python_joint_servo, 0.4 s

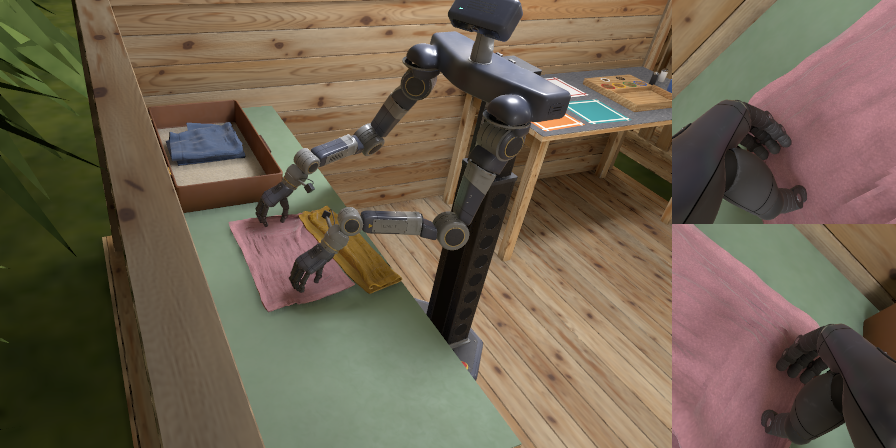R joints 46 31 -67 75 15 -54 23, 571 -224 26, 0 0 -100, 100 -3 0, 44, tips 15 17 124, 21 76 126, 4 77 125, -12 77 121, -28 79 109. L joints 3 26 -25 68 -2 -57 21, 590 102 27, 0 0 -100, -100 3 0, 44, tips 15 -17 125, 21 -76 126, 4 -77 125, -12 -77 122, -28 -78 109. Torso joints 664. Base. Camera 1169 1273 1165, -40 -71 -58, -90 43 9
right.servo_j([0.807, 0.544, -1.169, 1.313, 0.254, -0.941, 0.406])
right.gripper.move(0.044)
right.move_thumb(0.015, 0.017, 0.124)
right.move_index(0.021, 0.076, 0.126)
right.move_middle(0.004, 0.077, 0.125)
right.move_ring(-0.012, 0.077, 0.121)
right.move_little(-0.028, 0.079, 0.109)
left.servo_j([0.055, 0.454, -0.428, 1.185, -0.031, -0.991, 0.369])
left.gripper.move(0.044)
left.move_thumb(0.015, -0.017, 0.125)
left.move_index(0.021, -0.076, 0.126)
left.move_middle(0.004, -0.077, 0.125)
left.move_ring(-0.012, -0.077, 0.122)
left.move_little(-0.028, -0.078, 0.109)
torso.move(0.664)
base.move(0.000, 0.000, 0.000)

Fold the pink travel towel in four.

right.servo_j([0.802, 0.537, -1.168, 1.291, 0.248, -0.916, 0.405])
right.gripper.move(0.045)
right.move_thumb(0.014, 0.017, 0.124)
left.servo_j([0.053, 0.449, -0.428, 1.165, -0.036, -0.966, 0.375])
left.move_little(-0.028, -0.079, 0.109)
